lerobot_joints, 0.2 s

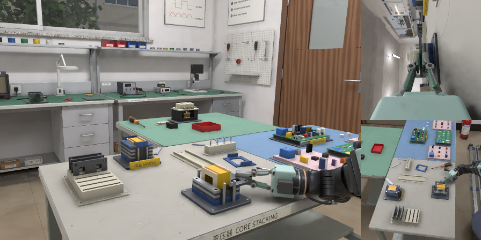R joints 28 58 10 10 99 -75 -33, 571 -29 45, 71 71 -1, 0 -1 -100, 6. Torso joints 611. Base. Camera 25 510 343, 83 -52 -19, -53 -85 2
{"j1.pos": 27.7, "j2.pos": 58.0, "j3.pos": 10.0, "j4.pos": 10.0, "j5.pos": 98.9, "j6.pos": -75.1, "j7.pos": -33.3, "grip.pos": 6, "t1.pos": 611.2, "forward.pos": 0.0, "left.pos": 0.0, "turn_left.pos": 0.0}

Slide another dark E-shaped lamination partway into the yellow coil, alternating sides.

{"j1.pos": 26.8, "j2.pos": 57.8, "j3.pos": 8.0, "j4.pos": 8.0, "j5.pos": 99.7, "j6.pos": -74.5, "j7.pos": -33.6, "grip.pos": 0, "t1.pos": 611.3, "forward.pos": 0.0, "left.pos": -0.1, "turn_left.pos": 0.0}
